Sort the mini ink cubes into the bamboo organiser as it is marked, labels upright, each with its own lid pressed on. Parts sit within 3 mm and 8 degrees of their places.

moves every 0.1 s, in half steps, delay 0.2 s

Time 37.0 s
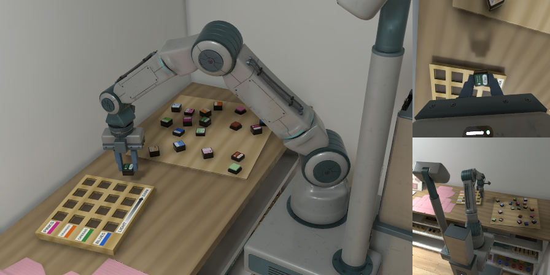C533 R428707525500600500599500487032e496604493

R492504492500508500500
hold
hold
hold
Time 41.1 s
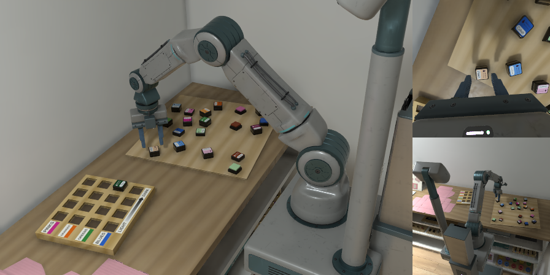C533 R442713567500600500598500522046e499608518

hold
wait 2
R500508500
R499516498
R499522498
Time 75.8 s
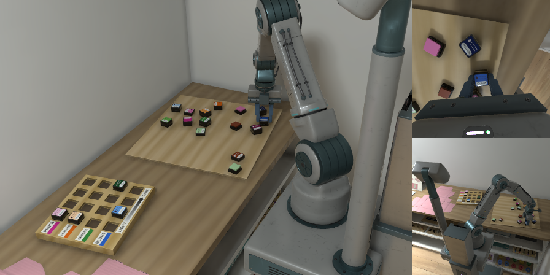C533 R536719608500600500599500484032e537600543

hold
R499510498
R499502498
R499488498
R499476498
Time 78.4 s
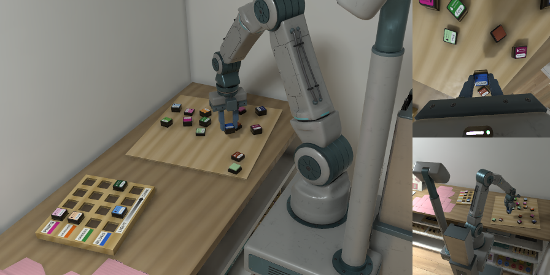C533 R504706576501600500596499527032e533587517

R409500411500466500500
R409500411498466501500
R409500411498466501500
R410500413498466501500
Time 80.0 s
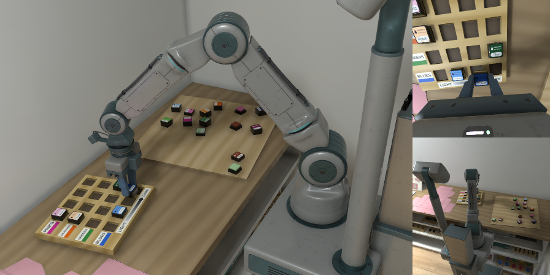C533 R432710505501600500533499594032e502599499

hold
hold
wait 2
R500508500
R500516500
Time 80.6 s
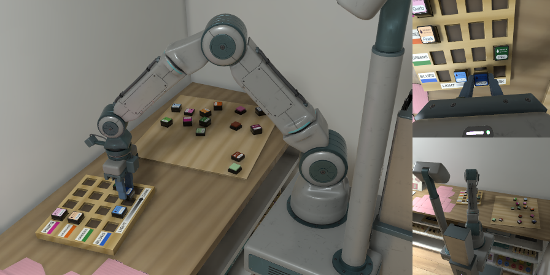C533 R431710504500600500532500595032e502600499

R501520497
R502520499
R500516500
R498514501
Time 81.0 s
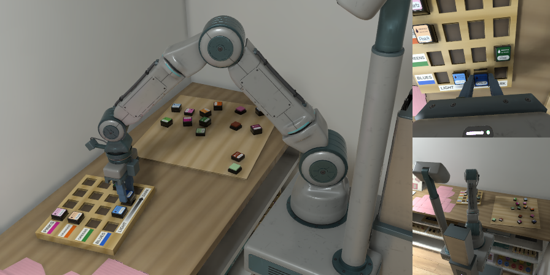C533 R431714504500600500531500595032e500601499

R500510500
R500508500
hold
R500502500
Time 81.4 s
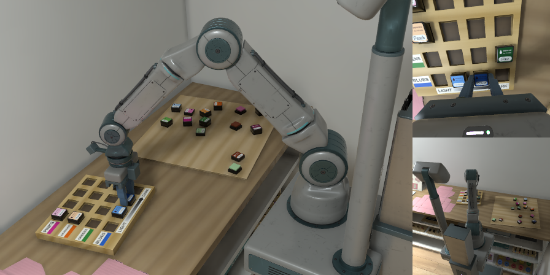C533 R431716504500600500531500595032e499602499

hold
hold
R500502500500500500510
R500502500500500500509
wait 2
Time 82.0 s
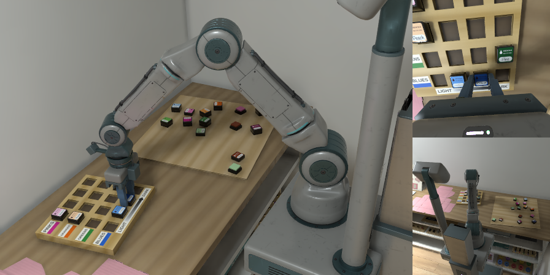C533 R431717504500600500532500595042e499602499

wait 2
R500488500
R500474500
R503462501
R505458502
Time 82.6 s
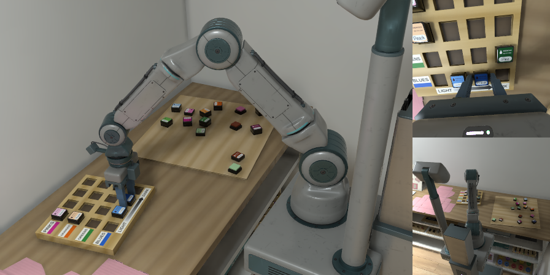C533 R431715504500600500532500595041e499602499

R518460512500502500500
R534466524500506500500
R562478543500510500500
R583490556500512500505
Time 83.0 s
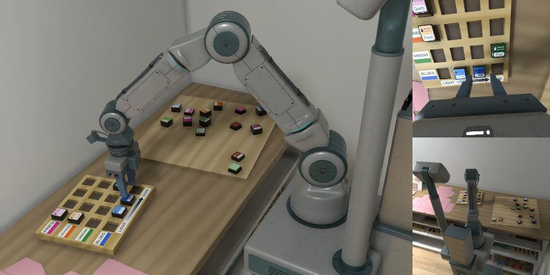C533 R433707505500600500532500595041e504598499

R594496562500512500500
R600498564499512498500
R600500566499514498500
R600500566500514500500
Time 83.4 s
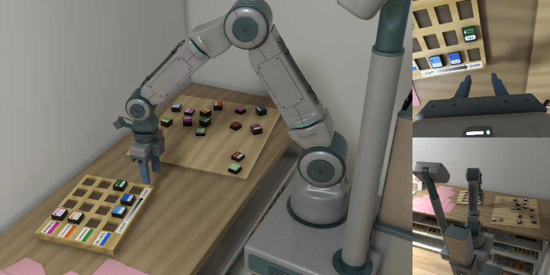C533 R450705516499600500540500592046e515591501

R600500564502514499500
R600500564501514497500
R598500564499514498500
R598502566500514500500
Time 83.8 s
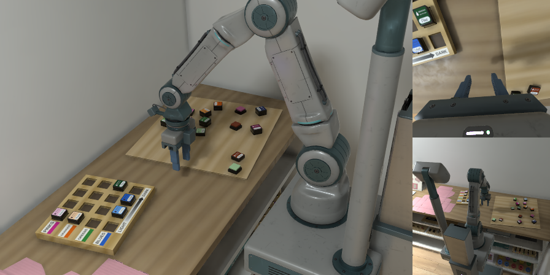C533 R468705528499600500548500588046e527586503

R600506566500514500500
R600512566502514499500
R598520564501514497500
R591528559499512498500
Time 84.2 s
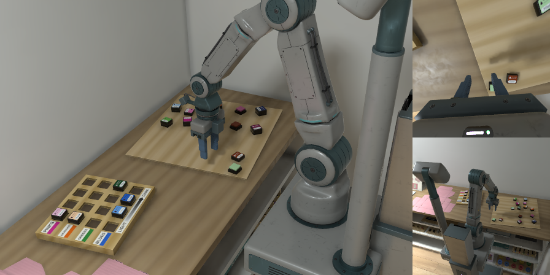C533 R491706543499600500558500582046e537583504

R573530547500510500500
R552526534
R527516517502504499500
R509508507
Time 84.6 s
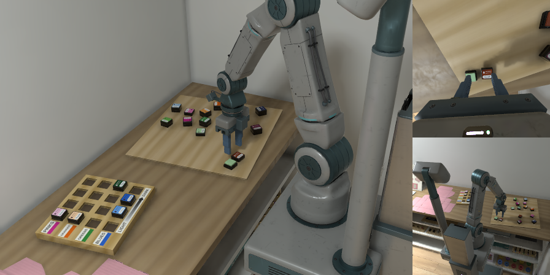C533 R508712555499600500564500577046e540584509

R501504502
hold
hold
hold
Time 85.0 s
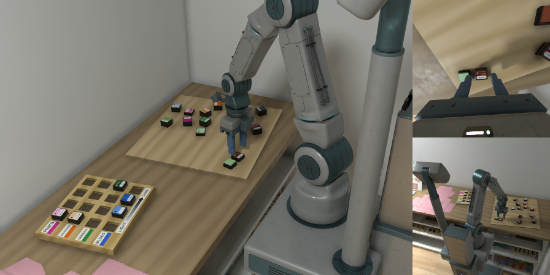C533 R510713556500600500565500576046e539584511

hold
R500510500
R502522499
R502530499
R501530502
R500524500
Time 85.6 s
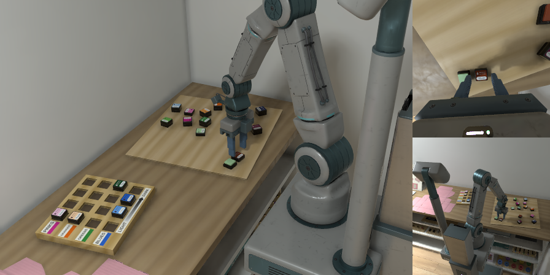C533 R510715556500600500565500576046e538585513

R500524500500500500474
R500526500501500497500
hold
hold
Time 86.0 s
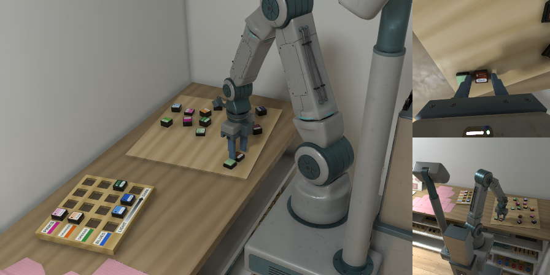C533 R511718556499600499565502576034e537586516

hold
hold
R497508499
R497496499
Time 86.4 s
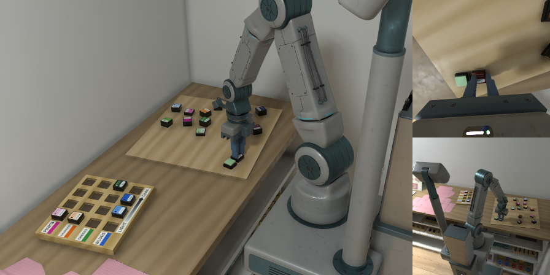C533 R511718556500600500565500576021e536586515

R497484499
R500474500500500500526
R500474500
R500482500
